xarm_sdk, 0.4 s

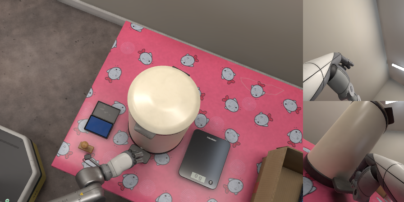R 318 -765 68, 50 -42 -76, 58 -49 65, 0, tips 22 48 87, 19 52 135, 6 48 80, -11 43 71. L 614 23 768, 4 -98 17, -95 -9 -30, 104, tips 9 10 133, 25 -112 135, 7 -113 135, -11 -113 131. Camera 68 -841 1451, 33 8 -94, 38 -92 6
right.set_servo_cartesian([317.7, -765.1, 68.0, 139.3, 0.1, 49.5])
right.set_gripper_position(0)
right.move_thumb(22.5, 47.5, 86.8)
right.move_index(18.6, 52.0, 134.6)
right.move_middle(6.2, 47.5, 80.4)
right.move_ring(-10.6, 43.3, 71.2)
left.set_servo_cartesian([614.3, 22.6, 767.5, -60.3, -69.8, 154.3])
left.set_gripper_position(850)
left.move_thumb(8.8, 9.9, 133.1)
left.move_index(24.9, -112.5, 134.8)
left.move_middle(6.5, -112.5, 135.3)
left.move_ring(-11.4, -113.2, 131.3)

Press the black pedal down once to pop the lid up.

right.set_servo_cartesian([318.6, -763.3, 31.6, 139.9, 0.2, 49.0])
right.move_thumb(22.2, 47.5, 86.7)
right.move_index(18.5, 51.3, 134.7)
right.move_middle(6.2, 47.5, 80.3)
right.move_ring(-10.6, 43.3, 71.1)
left.set_servo_cartesian([612.5, 25.6, 768.1, -60.3, -69.7, 154.3])
